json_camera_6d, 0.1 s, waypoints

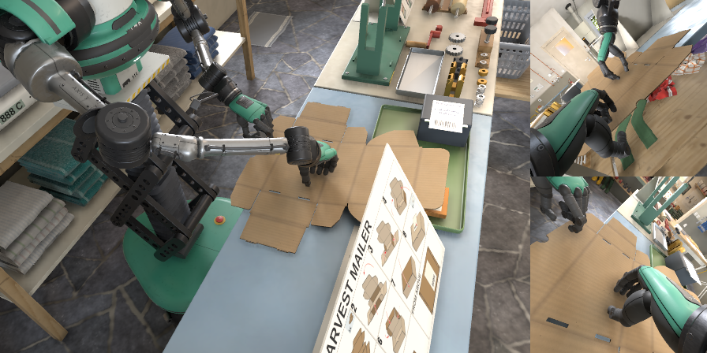R 115 -2 1044, 9 69 72, 44 -68 59, 29, tips 16 25 124, 21 68 125, 4 71 125, -13 71 122, -27 73 109. L -11 -96 1170, 34 78 53, -72 -14 68, 25, tips 16 -19 106, 16 -75 108, 6 -44 74, -10 -40 66, -22 -39 60. Base. Camera 784, -9 -68 -73
{"right": {"position": [0.115, -0.002, 1.044], "rotation": [-0.895, -0.259, 0.362, 0.436, -0.679, 0.591], "gripper": 0.029, "thumb": [0.016, 0.025, 0.124], "index": [0.021, 0.068, 0.125], "middle": [0.004, 0.071, 0.125], "ring": [-0.013, 0.071, 0.122], "little": [-0.027, 0.073, 0.109]}, "left": {"position": [-0.011, -0.096, 1.170], "rotation": [-0.607, 0.610, -0.510, -0.717, -0.144, 0.681], "gripper": 0.025, "thumb": [0.016, -0.019, 0.106], "index": [0.016, -0.075, 0.108], "middle": [0.006, -0.044, 0.074], "ring": [-0.010, -0.040, 0.066], "little": [-0.022, -0.039, 0.060]}, "base": [0.000, 0.000, 0.000]}

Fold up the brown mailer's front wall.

{"right": {"position": [0.115, 0.013, 1.058], "rotation": [-0.891, -0.270, 0.365, 0.445, -0.678, 0.585], "gripper": 0.027, "thumb": [0.015, 0.029, 0.123], "index": [0.021, 0.067, 0.125], "middle": [0.004, 0.068, 0.125], "ring": [-0.013, 0.071, 0.122], "little": [-0.027, 0.073, 0.109]}, "left": {"position": [-0.005, -0.094, 1.170], "rotation": [-0.609, 0.608, -0.510, -0.718, -0.149, 0.680], "gripper": 0.026, "thumb": [0.016, -0.018, 0.106], "index": [0.016, -0.075, 0.108], "middle": [0.006, -0.043, 0.074], "ring": [-0.010, -0.040, 0.066], "little": [-0.022, -0.039, 0.060]}, "base": [0.001, 0.000, 0.000]}
